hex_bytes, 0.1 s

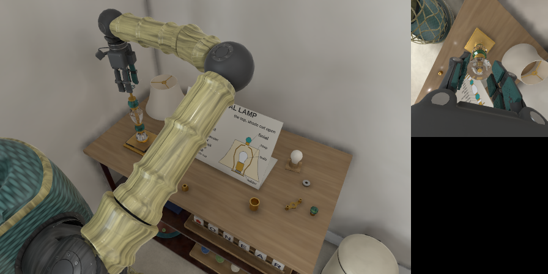R -307 618 905, 0 100 0, 21 0 98, 45. Base. Camera 943, -2 71 70, 100 3 0

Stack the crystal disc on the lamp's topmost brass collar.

7FE800894800800800AE4800800800
